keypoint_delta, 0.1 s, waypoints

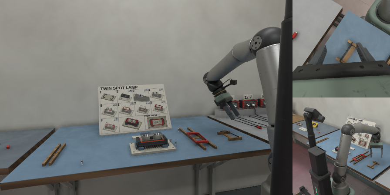R 441 208 824, 42 83 -36, -65 1 -76, 78. Base. Camera 318, 0 13 99, 100 3 0

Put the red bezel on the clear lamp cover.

R477500506495502481480499496 B500499500
